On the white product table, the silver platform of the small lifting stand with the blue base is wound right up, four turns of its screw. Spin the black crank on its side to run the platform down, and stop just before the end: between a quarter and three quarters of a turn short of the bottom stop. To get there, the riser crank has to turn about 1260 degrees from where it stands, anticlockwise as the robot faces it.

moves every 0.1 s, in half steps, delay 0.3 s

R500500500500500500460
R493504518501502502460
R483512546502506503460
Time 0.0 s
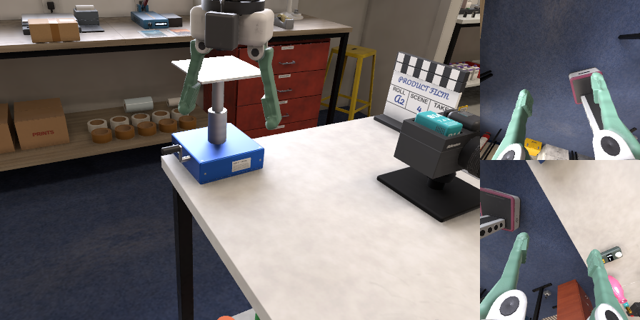C529 R495545364500600500595500470100e436489344 L302576510500600500595500470100e287539454

R471520570503508500500
R462524585503512500500
R456526590503516500460
R454528591505520496460
R453532584504526492460
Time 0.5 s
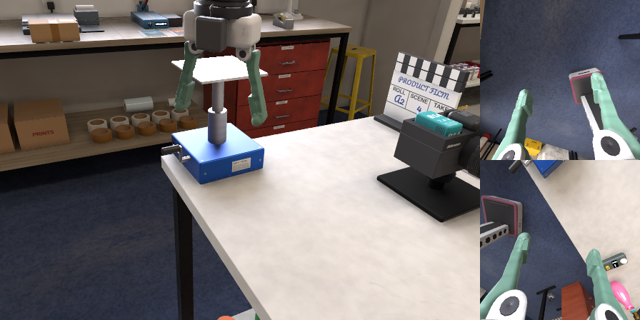C529 R491548375499600501594501466094e436491345 L302576510500600500595500470100e287539454

R451536578504530489460
R452536569507532490460
R457536556509532488468
R460536543511532489500
R463534534513532490500
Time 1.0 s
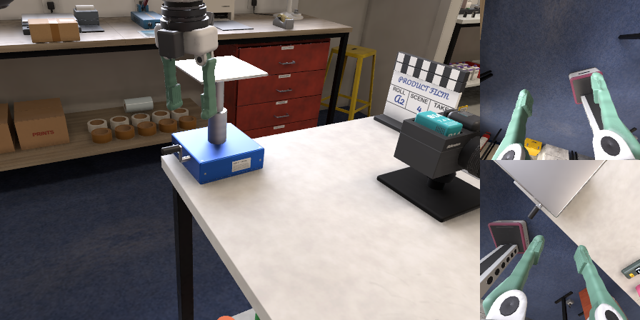C529 R478557398507600503583496445050e437501346 L302576510500600500595500470100e287539454

R465534527514532492500
R466532521515532493500
R471526515514528495500
R479518509510522497500
R488512504506514498500
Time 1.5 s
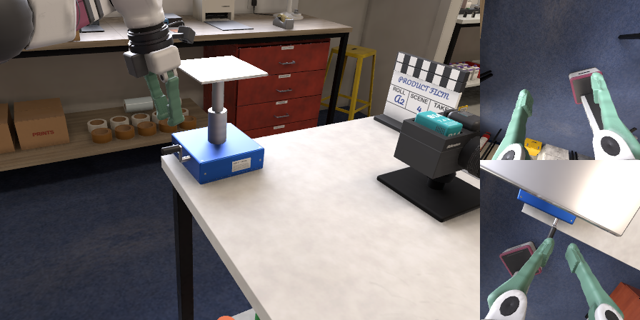C529 R469565408518598509565495424022e436514346 L302576510500600500595500470100e287539454

hold
R500502500
hold
hold
R500504500
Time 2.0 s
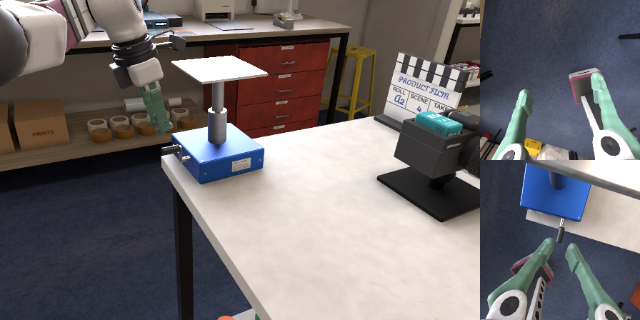C529 R464570411523597513550500414022e435520344 L302576510500600500595500470100e287539454

R504522502
R509544505
R513556507500498500500
R512552509500498500494
R501528512498500497500
R492506519495500494500
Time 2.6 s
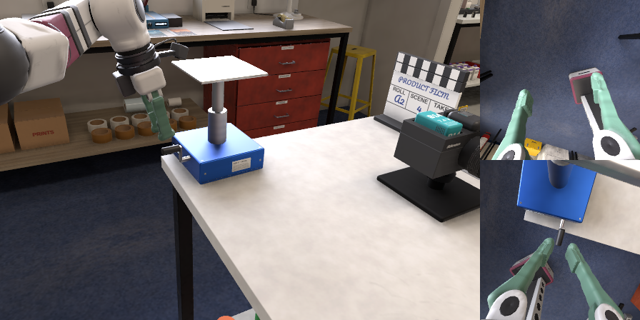C529 R465575411522597513550500414022e433527345 L302576510500600500595500470100e287539454

R480504530502500499500
R475516540510500507500
R478528534517500512500
R486530521521500514500
R499514498519500511500
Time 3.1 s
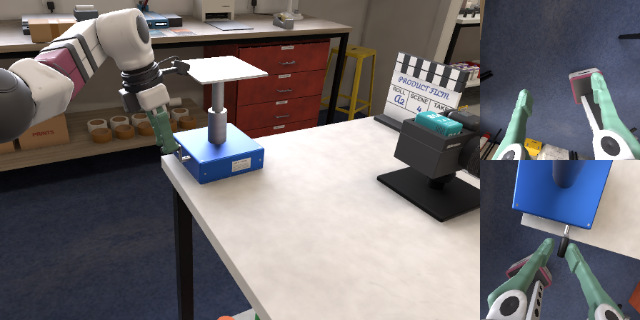C529 R465582414524596511551497414021e428540353 L302576510500600500595500470100e287539454

R509496483513500507500
R513492477505500504500
R511500481500500500500
R505522491494500495500
R503542498487500493500
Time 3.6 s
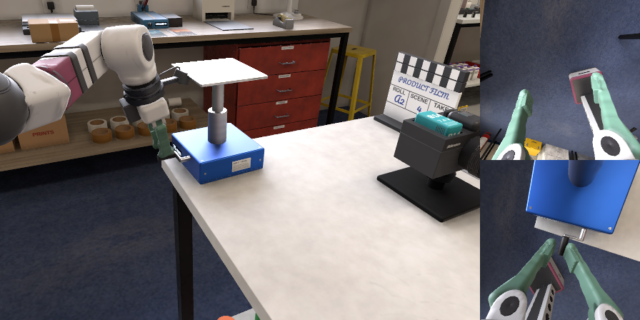C529 R462587419515596525551515415016e428537348 L302576510500600500595500470100e287539454

R507548492484500492500
R514548479481500489500
R520536467480502487500
R524520462476502486500 L502498499
R523508465471500482500
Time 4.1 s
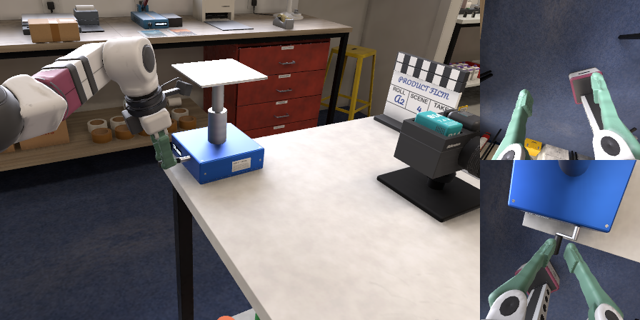C529 R464593416518596519551507415016e425543350 L302576510500600500595500470100e287539454

R520498470467500480500
R516488472467500480500
R515480473468502482500
R511474481475502484500 L503498498
R506474488484500489500
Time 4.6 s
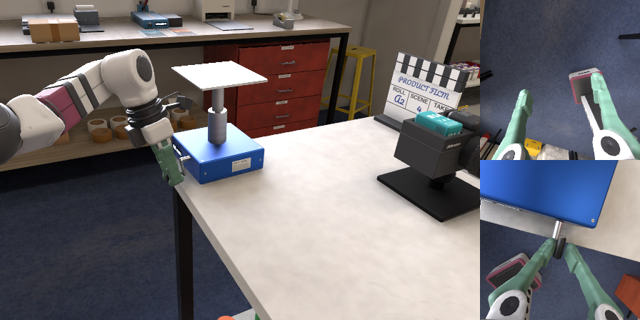C529 R469597408532595497550480416017e420551357 L302576510500600500595500470100e287539454

R502486496506500501500
R500498500525500513500
R498506504533500520500
R498510504533500520500
R496512505534500522500
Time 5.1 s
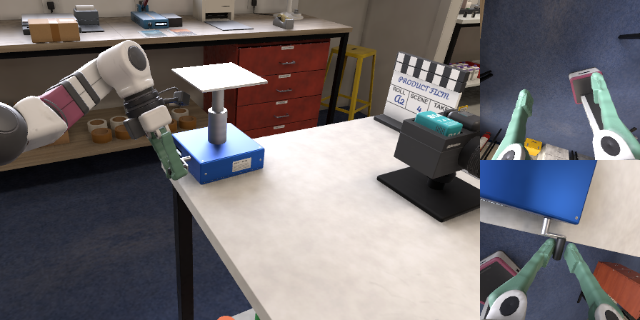C529 R471592404541590482548463420017e418553362 L302576510500600500595500470100e287539454

R493512508534500522500
R491510512536500520500
R493504513534500522500
R493480513524500514500
R489458516
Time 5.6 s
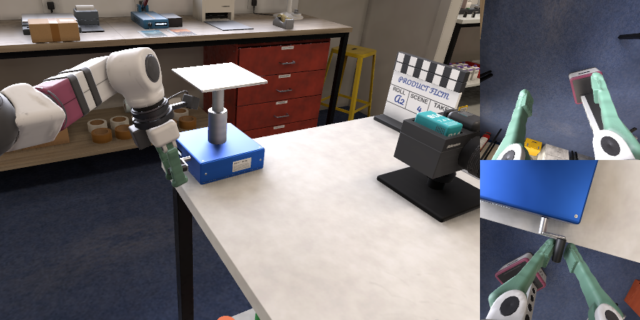C529 R471595405524597510551497414016e425542346 L302576510500600500595500470100e287539454

R488450517495500496500
R486448521483500491500
R480452533476498486500
R476462544479498486500
R472486549494500495500
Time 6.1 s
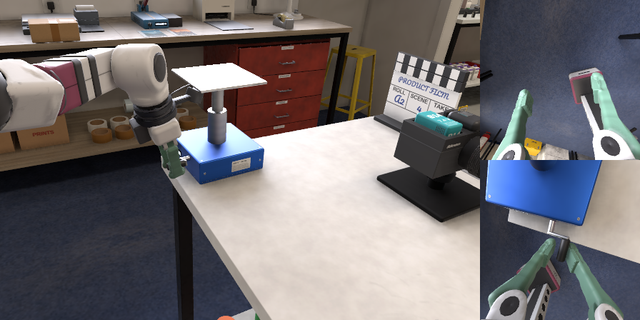C529 R469590408516596524550513415017e429532341 L303576510500600500595500470100e287539454

R473512546508500504500
R480526533519500511500 L502500499
R489528519523500513500
R500514500519500511500
R509498485510500507500
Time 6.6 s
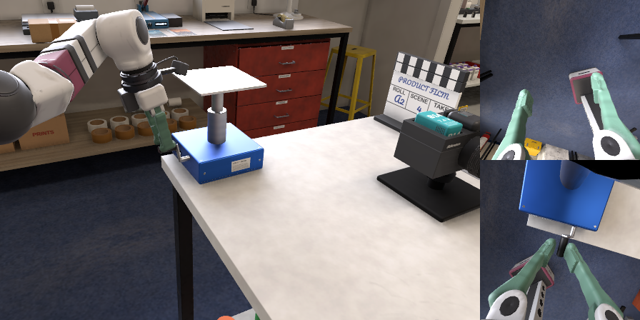C529 R463583418522597514551501414017e427541354 L302576510500600500595500470100e287539454

R513494480
R511500481500500500500
R506522488495500496500
R502540493487500493500
R507550490483500491500
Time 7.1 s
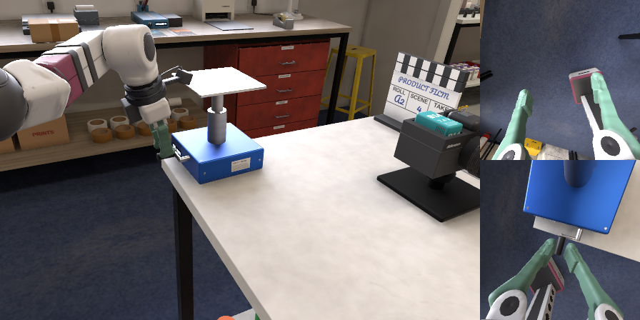C529 R464586418515595526550516415016e429536347 L302576510500600500595500470100e287539454

R513550477481500489500
R519534465480500487500
R522520460477500487500
R522508463471502485500
R520500470467502480500
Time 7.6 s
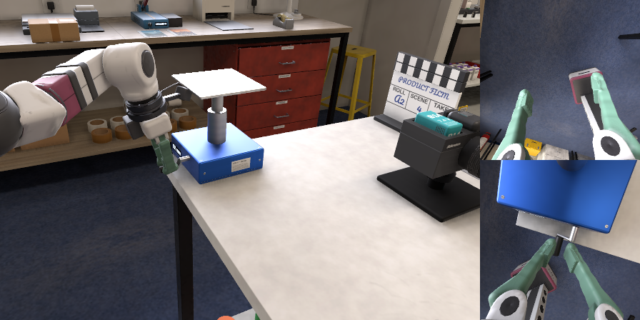C529 R465594415520596518551505414016e424545351 L302576510500600500595500470100e287539454

R516490475466500478500 L500500500
R516480478467500480500
R511474481475502484500
R506472488484502489500
R502480496491500495500
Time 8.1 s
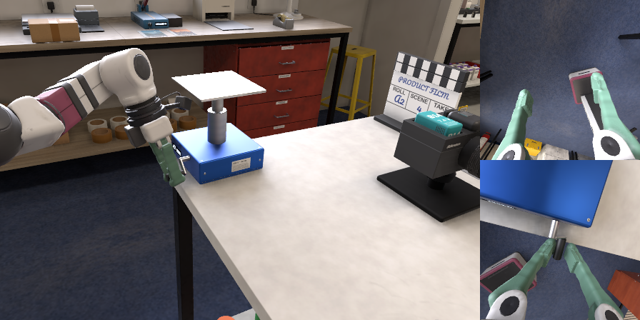C529 R470596406536593491550473417017e419552359 L302576510500600500595500470100e287539454

hold
hold
hold
R498500501516500508500 L499500498
R497506502529500515500
